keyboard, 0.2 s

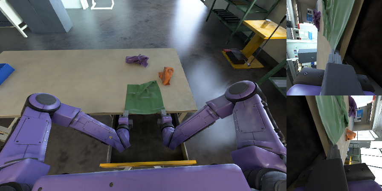R 126 630 322, -2 40 92, -1 -92 40, 2. L -108 629 315, -2 39 92, 1 92 -39, 2. Base. Head -3 54. Camera 1475, 0 81 58, 100 0 0

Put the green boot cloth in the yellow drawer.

R> d1 r26 w3 k7 x2 L> d1 r26 w2 k7 x2
